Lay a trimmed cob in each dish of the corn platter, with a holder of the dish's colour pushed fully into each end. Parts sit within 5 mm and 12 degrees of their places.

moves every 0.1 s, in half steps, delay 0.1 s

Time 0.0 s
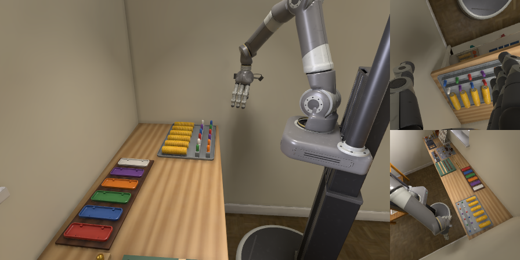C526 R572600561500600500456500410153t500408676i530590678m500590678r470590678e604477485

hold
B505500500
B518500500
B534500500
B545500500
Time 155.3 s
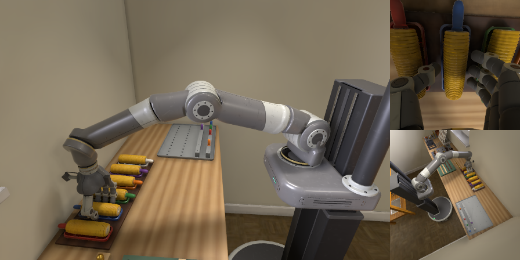C526 R414653400500600505510495599054t500460676i530538678m500538678r470538678e507551402

R500464500
R504450502
R522444508
R542446521e532426513
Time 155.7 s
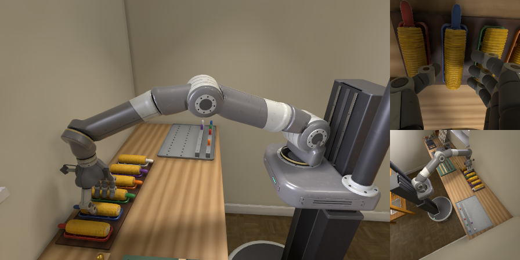C526 R415645400500600505510495599054t500460676i530538678m500538678r470538678e508547402

R539452539
R527462559
R505480570
R487496570500498498500
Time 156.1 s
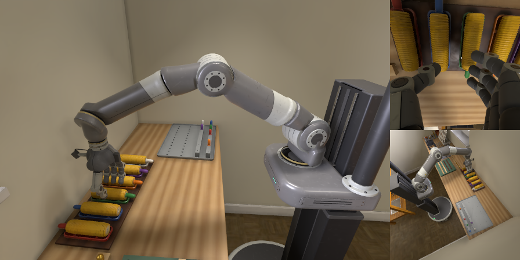C526 R422635410499600505510495599054t500460676i530538678m500538678r470538678e515533406

R469520551
R459534531500500498500
R472536513
R490528508
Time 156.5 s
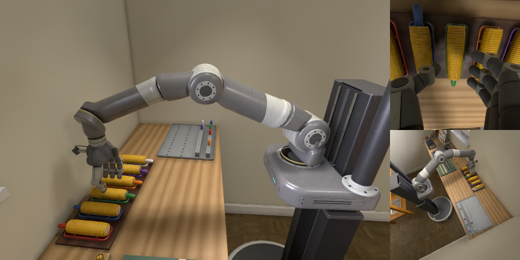C526 R415640420501600505509495599054t500460676i530538678m500538678r470538678e510541412

R500514502
hold
hold
hold
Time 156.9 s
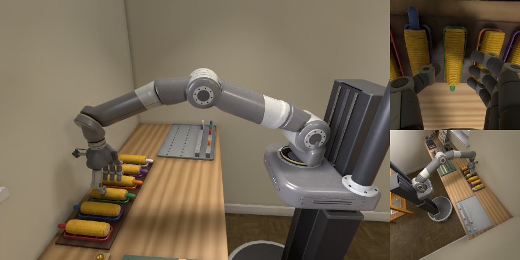C526 R415643420501600505509495599054t500460676i530538678m500538678r470538678e508544413

R500506500
R500516500
R500528500
R500534500
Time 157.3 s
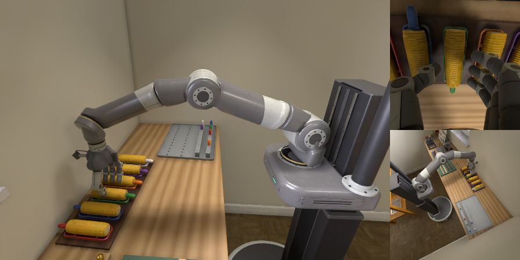C526 R414645420501600505509495599054t500460676i530538678m500538678r470538678e508545413

R500536500
R500532500t500504500i500496500m500496500r500496500
R500522500i500498500m500498500r500498500
R500514500i500496500m500497500r500497500
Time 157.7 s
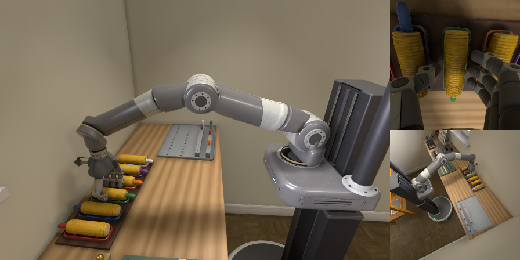C526 R414652420501600505510495599051t500462676i530536678m500536678r470536678e507548413

Rt500506500i500494500m500495500r500495500
Rm500495500r500495500
Rt500506500i500494500m500495500r500495500
Rt500501500i500499500m500499500r500495500
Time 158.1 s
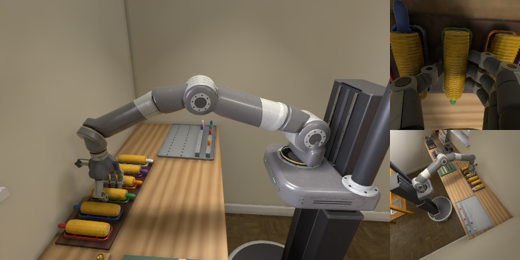C526 R414654420501600505510495599042t500467676i530531679m500531678r470532678e506549413

Rt500503499i500498499m500499499r500499499
Rt500507498i500496499m500497499r500498499
Rt500511497i500494499m500495499r500496499
Rt500511497i500494499
R502490500m500495499r500495499
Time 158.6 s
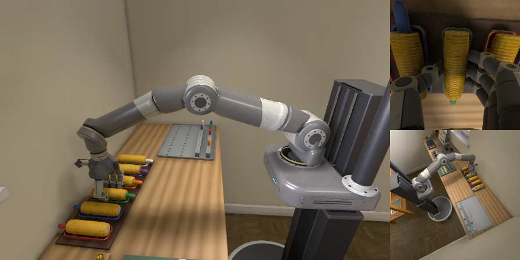C526 R414654420501600505510495599040t500468676i530530678m500531678r470531678e506549413

R504480500i500494498m500495499r500494499
R506466500
R508454500r500495499
R510450500500498500500
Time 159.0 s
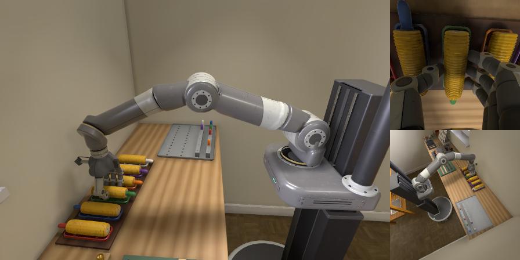C526 R415650420500600505510495599039t500468676i530530678m500530678r470530678e507546413

R510454500500494500500
R506462500500484500500
R504472500500472498500
R504486500500456498500
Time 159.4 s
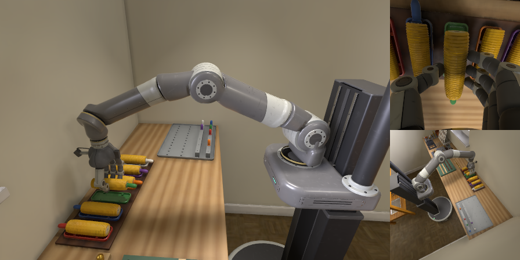C526 R417640420500600505503495600039t500468676i530530678m500530678r470530678e511539413

R502496500500440500500
R502498500500426500500
R502498502500418500500
R502498500500414500500
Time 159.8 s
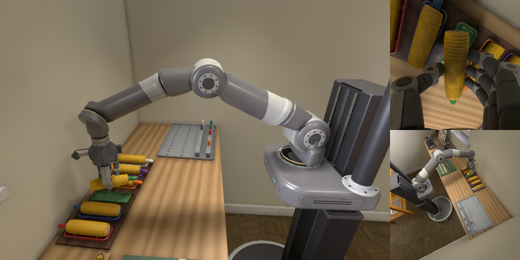C526 R417639420498600505460495591039t500468676i530530678m500530678r470530678e512536415

R504498500500414500500
R502498500500414500500
R502500502500414500500e503496536
R502498500500414500500
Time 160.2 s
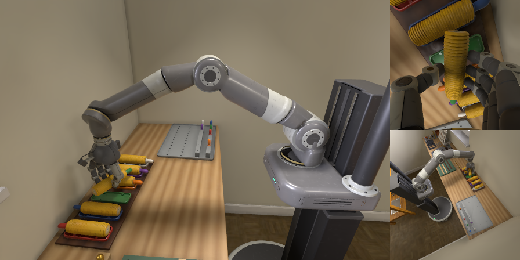C526 R418639420495600503412494547039t500468676i530530678m500530678r470530678e513534421

R502498500498414500500
R502498500498414498500
R502498502500414500500
R502500502500412500500
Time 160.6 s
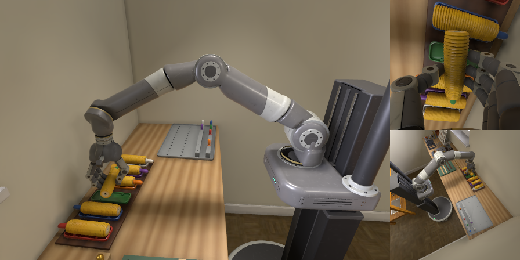C526 R418639420495600499402495483039t500468676i530530678m500530678r470530678e514534428

R502498500500412500500
R500500500500414500500
R500498500500416500500
R502498500500424500500
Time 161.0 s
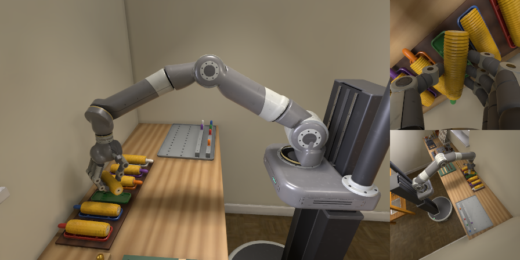C526 R418639420496600496434495425039t500468676i530530678m500530678r470530678e513536433

R502500500500434500500
R498508500500448500500
R494514500500462500500
R492522502500480500500
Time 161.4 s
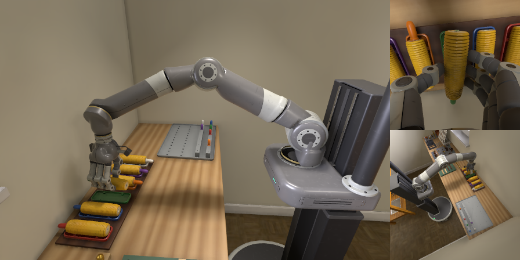C526 R418639420499600495480495402039t500468676i530530678m500530678r470530678e512539436

R490528502500492500500
R490524500
R494518500
hold
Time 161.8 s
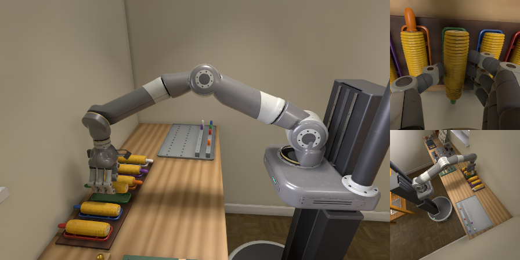C526 R416645420500600494490495401039t500468676i530530678m500530678r470530678e509545436

R500502500
R500498500
hold
hold
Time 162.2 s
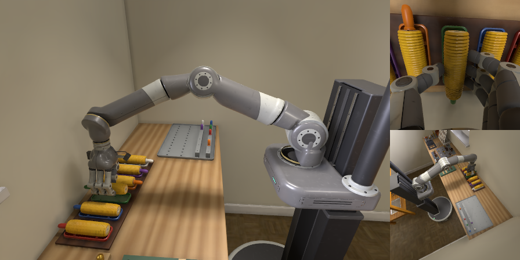C526 R416646420500600495489495401039t500468676i530530678m500530678r470530678e509545435

R502504500
R502510500
R502518502
R500520502
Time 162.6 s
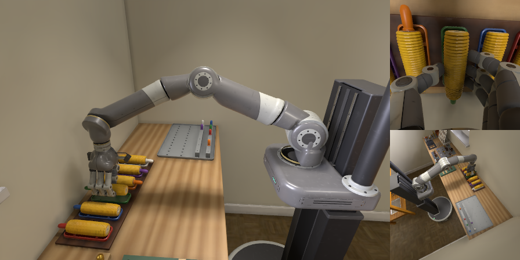C526 R416648420500600495489495401039t500468676i530530678m500530678r470530678e509546436

R500520500
R500520500t500507498i500496499m500496499r500496499
R502516500t500502500i500499500m500499500r500499500
R500508500t500499500i500501500m500501500r500501500
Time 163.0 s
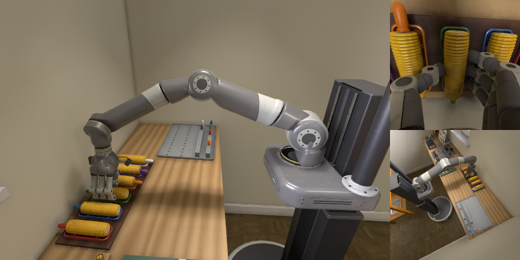C526 R416653420500600495489495401039t500468676i530530678m500530678r470530678e508548436

Rt500498500i500502500m500502500r500502500
Rt500497500i500503500m500504500r500504500
Rt500496500i500504500m500504500r500504500
Rt500494500i500506500m500505500r500506500
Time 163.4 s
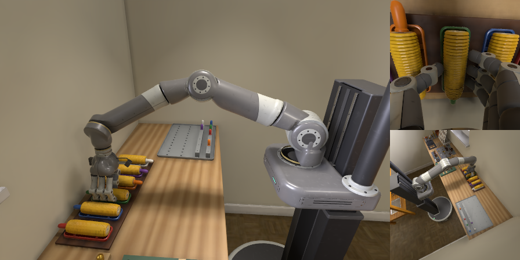C526 R416653420500600495489495401045t500465676i530533678m500533678r470533678e508549436

Rm500504500r500504500
hold
hold
R500492500
R500482500
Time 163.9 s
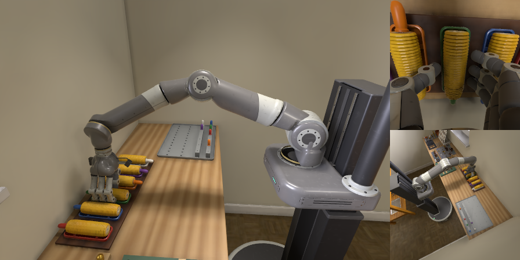C526 R416653420500600495489495401054t500460676i530538678m500538678r470538678e508549436

R502464502
R506450502
R524442510
R542446523
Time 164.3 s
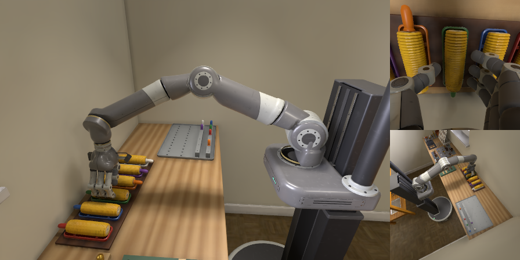C526 R417646421499600495489495401055t500460676i530538678m500538678r470538678e510544436

R539452543e537446535
R527462559e527468539
R505480570
R487498570
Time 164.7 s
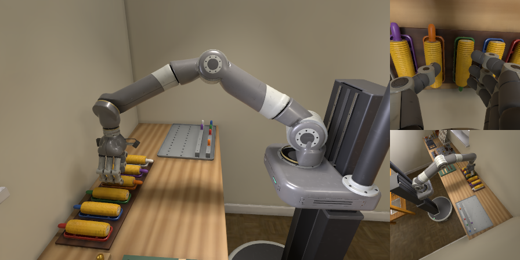C526 R424635429499600495489495401055t500460676i530538678m500538678r470538678e517533443

R467518551
R457536533
R472538515
R490528504
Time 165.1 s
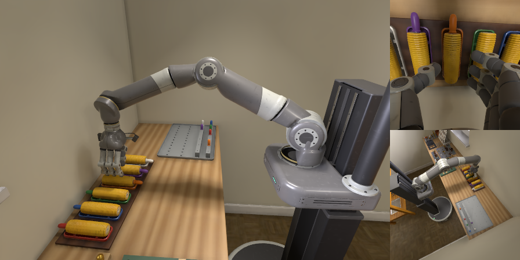C526 R418639441500600494489494401055t500460676i530538678m500538678r470538678e513542446

R500512500
hold
hold
hold
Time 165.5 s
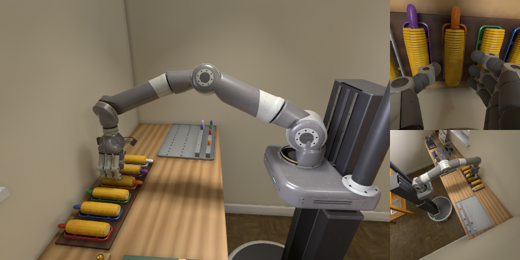C526 R417643442500600495489495401055t500460676i530538678m500538678r470538678e512545445

R500508500
R500516500
R500528500
R500532500
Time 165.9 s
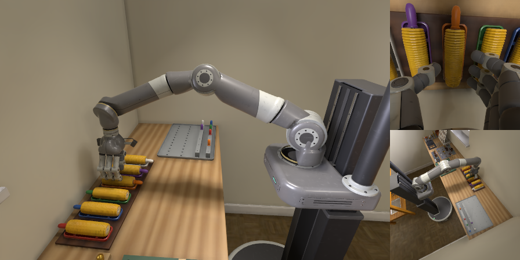C526 R417644442500600495489495401055t500460676i530538678m500538678r470538678e511546446

R500534500
R500532500t500504500i500496500m500496500r500496500
R500524500t500503499i500498499m500498499r500498499
R500514500t500504500i500497500m500497500r500496500
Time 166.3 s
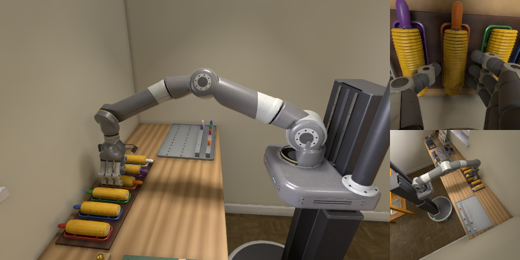C526 R417652442500600495489495401054t500460676i530537678m500537678r470537678e510549446

Rt500505500i500490500m500490500r500495500
Rt500505500
Rt500505500i500495500m500495500r500495500
Rt500501500i500501500m500501500r500495500
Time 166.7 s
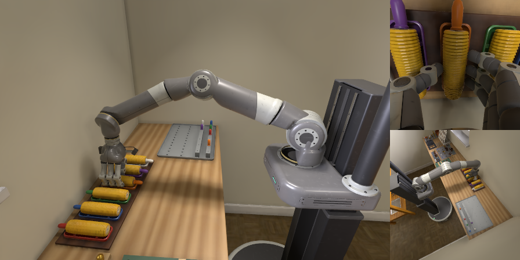C526 R417654442500600495489495401042t500465676i530530678m500530678r470532678e510550446

Rr500495500
Rt500504499i500496499m500496499r500499499
Rt500509498i500494499m500494499r500498499
Rt500512497i500493499m500493499r500497499
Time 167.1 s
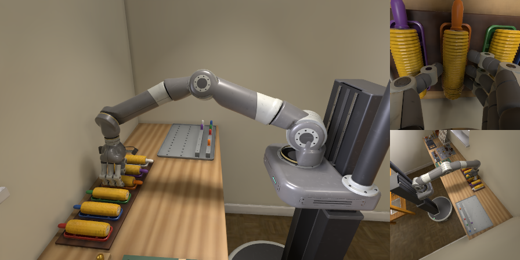C526 R417653442500600495489495401042t500465676i530530678m500530678r470529678e510550446

R502492500m500495499r500496499
R502480500m500494499r500495499
R502464500
R504454500i500494498
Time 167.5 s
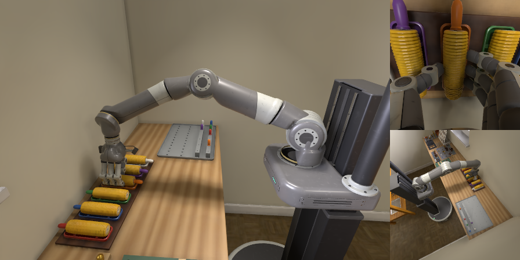C526 R417652442500600495489495401039t500467676i530528679m500529678r470529678e510549446

R506450500
R506454500500504500500
R504462498500516500500
R502474500500530500500
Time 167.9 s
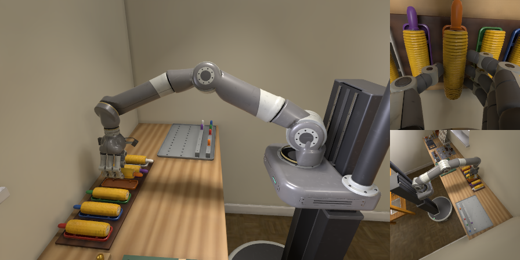C526 R418642442499600495488495401038t500467676i530528678m500528678r470529678e513543446

R502486500500546500500
R502494500500560500500
R502498500500572500500
R502500500500582500500
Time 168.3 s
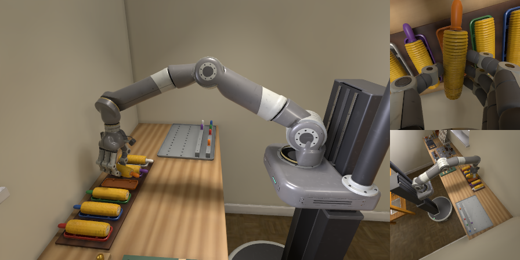C526 R418638442497600495456495410038t500467676i530528678m500528678r470529678e514539444

R502498500500586500500
R502498498500586500500e502488484
R504498500500586500500
R502498500500586500500
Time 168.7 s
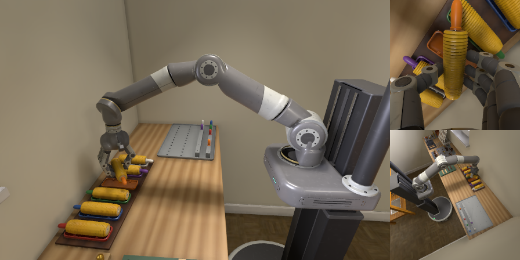C526 R419639442495600498411495455038t500467676i530528678m500528678r470529678e515536440

R502496500500588500500
R502498498500588500500
R502500500500586500500
R502498500500586500500
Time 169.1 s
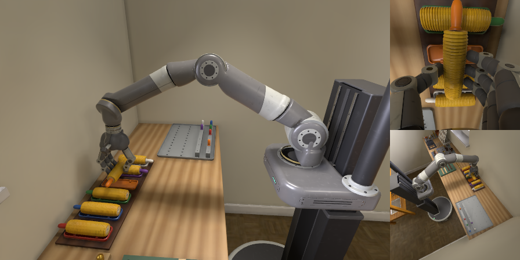C526 R419639442495600501402495521038t500467676i530528678m500528678r470529678e515534435

R500498498500586500500
R500498498500586500500
R502500500500586500500
R502498500502586500500
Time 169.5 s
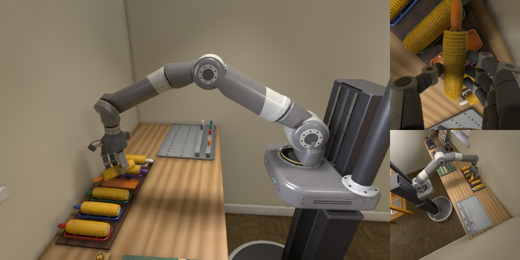C526 R419639442497600504436495577038t500467676i530528678m500528678r470529678e513534428

R502498500502578500500
R500500500500566502500
R498506500500552502500
R498514500500536500500
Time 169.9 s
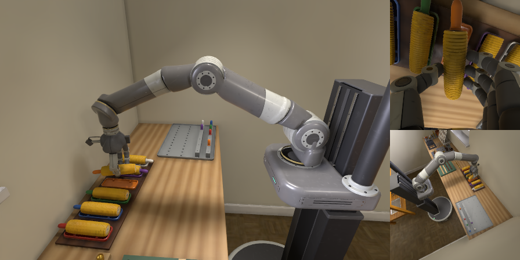C526 R419639442499600505491494599038t500467676i530528678m500528678r470529678e512536423

R496524500500520500500
R494528502500508500500
R496522502
R498518500
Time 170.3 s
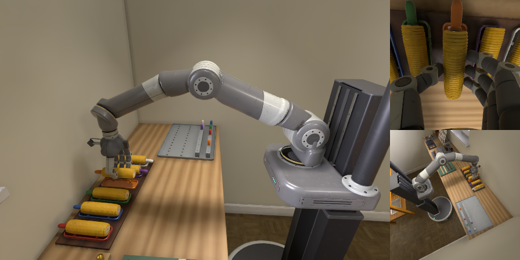C526 R418644442500600506509494599038t500467676i530528678m500528678r470529678e510540422

hold
hold
hold
hold
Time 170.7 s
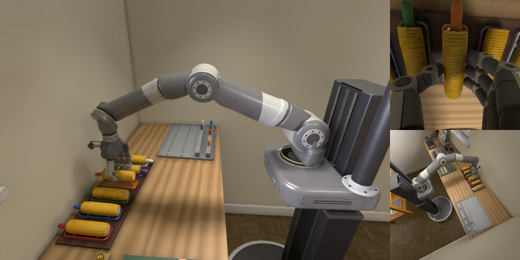C526 R418646442500600505509495599038t500467676i530528678m500528678r470529678e509542422

R500504500500502500500
R500512502
R500518502500502500500
R502520500
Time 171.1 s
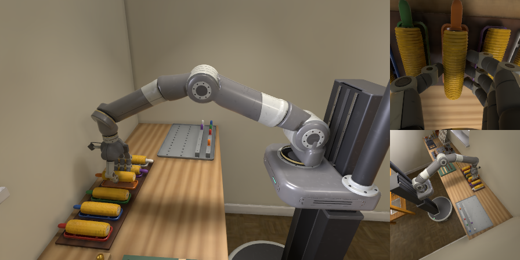C526 R418648442501600505510495599038t500467676i530528678m500528678r470529678e509543422

R502520500
R500520500t500507498i500496499m500495499r500497499
R500514500t500502500i500499500m500498500r500499500
R500508500t500499500i500501500m500501500r500501500
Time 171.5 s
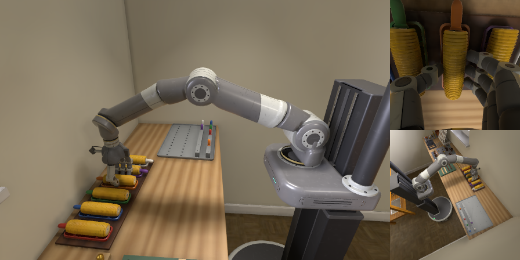C526 R418653442501600505511494599039t500467676i530528678m500528678r470529678e508545422

Rt500498500i500502500m500502500r500502500
Rt500497500i500503500m500504500r500504500
Rt500496500i500504500m500504500r500504500
Rt500494500i500508500m500508500r500507500
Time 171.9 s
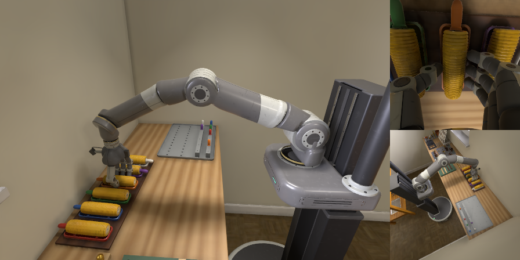C526 R418653442500600505511495599045t500464676i530531679m500532679r470532678e507546422

Rt500496500
hold
hold
R500492500
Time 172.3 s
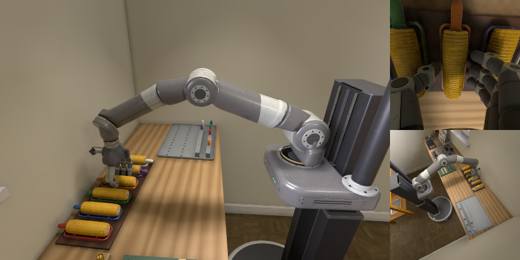C526 R418653442500600505511495599056t500460676i530538679m500538679r470538678e507546422

R500482500
R500464500
R504450502e514470506
R524444508
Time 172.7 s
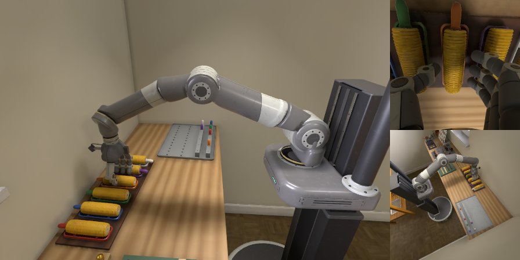C526 R418648442500600505511495599056t500460676i530538679m500539679r470538678e508544422

R542446521
R539452541
R525462559
R505482568
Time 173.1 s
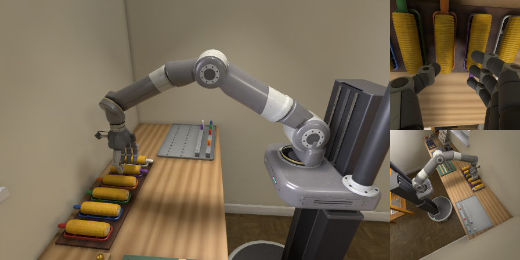C526 R425636448500600506511494599056t500460676i530538679m500539679r470538678e515532425

R485498570
R467518551
R459534531
R472536513
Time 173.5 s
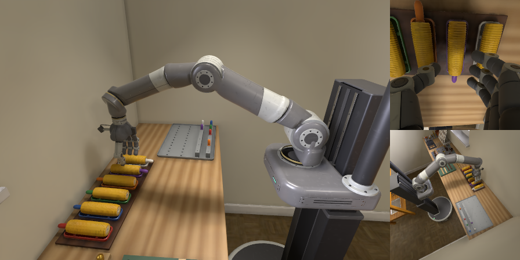C526 R421638461501600505511495599056t500460676i530538679m500539679r470538678e512537432

R492528506
R502514502
hold
hold
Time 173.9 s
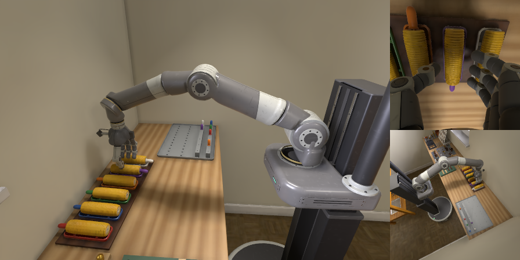C526 R419643463501600505511495599056t500460676i530538679m500539679r470538678e509544433

hold
R498506498
R498516498
R498528500
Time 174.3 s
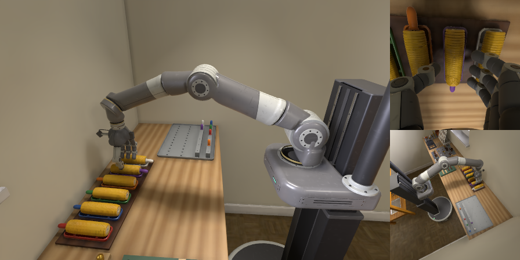C526 R419644462500600505511495599056t500460676i530538679m500539679r470538678e509544433

R498534500
R500536500
R500532500t500504500i500496500m500495500r500496500
R502522502t500504499i500498499m500497499r500498499
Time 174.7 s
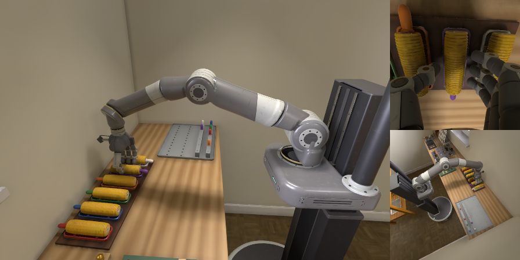C526 R418651462501600505511495599056t500460676i530538679m500539679r470538678e508548434

R500512502t500504500i500496500m500496500r500497500
R500504500t500506500i500489500m500494500r500490500
Ri500494500
R500500500t500505500i500494500m500494500r500495500
